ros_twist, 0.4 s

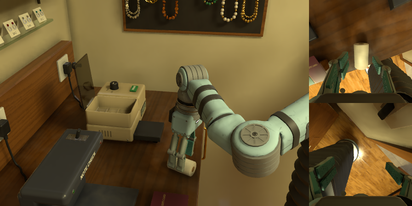R 252 -289 227, 0 0 -100, 0 -100 0, 120. L 322 453 53, 4 5 -100, 38 -93 -3, 63. Camera -220 922 598, 72 -50 -47, -57 -82 -1

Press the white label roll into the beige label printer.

right_twist: {linear: {x: 0.000, y: 0.000, z: 0.000}, angular: {x: 0.00, y: 0.00, z: 0.00}}
right_gripper: {position: 0.120}
left_twist: {linear: {x: 0.005, y: 0.001, z: -0.043}, angular: {x: 0.01, y: -0.03, z: 0.00}}
left_gripper: {position: 0.063}
